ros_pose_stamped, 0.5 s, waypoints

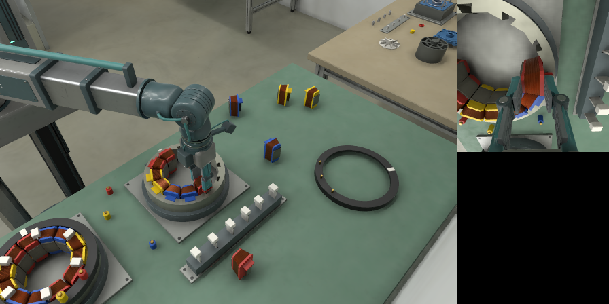R 623 301 100, 0 0 -100, 100 0 0, 29. Base. Camera 1066 -15 767, -51 47 -73, 69 73 -1
pose: {position: {x: 0.6225, y: 0.3009, z: 0.1001}, orientation: {x: -0.709, y: -0.706, z: 0.001, w: 0.001}}
gripper: {position: 0.0286}
base: {forward: 0.0000, left: 0.0000, turn_left: 0.000}

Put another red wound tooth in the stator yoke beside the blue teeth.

pose: {position: {x: 0.6229, y: 0.3011, z: 0.0887}, orientation: {x: -0.709, y: -0.706, z: 0.001, w: 0.001}}
gripper: {position: 0.0008}
base: {forward: 0.0000, left: 0.0002, turn_left: 0.000}
